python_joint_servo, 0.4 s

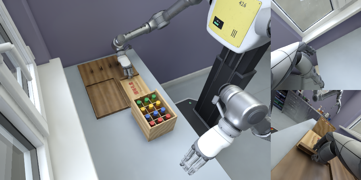R joints 12 38 -14 83 93 -79 -85, 503 -306 39, 1 27 -96, 2 96 27, 11, tips 16 37 134, 26 64 136, 6 64 135, -11 43 69. L joints 16 37 2 126 28 -102 30, 566 410 332, 0 0 -100, -98 -17 0, 104, tips 9 10 133, 25 -112 135, 7 -113 135, -11 -113 131. Torso joints 842. Base. Camera 867 538 964, -28 -58 -76, -90 43 0
right.servo_j([0.213, 0.669, -0.250, 1.450, 1.620, -1.375, -1.487])
right.gripper.move(0.011)
right.move_thumb(0.016, 0.037, 0.134)
right.move_index(0.026, 0.064, 0.136)
right.move_middle(0.006, 0.064, 0.135)
right.move_ring(-0.011, 0.043, 0.069)
left.servo_j([0.286, 0.641, 0.035, 2.196, 0.481, -1.789, 0.527])
left.gripper.move(0.104)
left.move_thumb(0.009, 0.010, 0.133)
left.move_index(0.025, -0.112, 0.135)
left.move_middle(0.007, -0.113, 0.135)
left.move_ring(-0.011, -0.113, 0.131)
torso.move(0.842)
base.move(0.000, 0.000, 0.000)

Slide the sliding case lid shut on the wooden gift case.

right.servo_j([0.200, 0.713, -0.224, 1.573, 1.640, -1.394, -1.383])
right.gripper.move(0.000)
right.move_thumb(0.018, 0.058, 0.127)
right.move_index(0.024, 0.052, 0.132)
right.move_middle(0.006, 0.055, 0.131)
right.move_ring(-0.011, 0.043, 0.064)
left.servo_j([0.286, 0.641, 0.036, 2.197, 0.481, -1.789, 0.527])
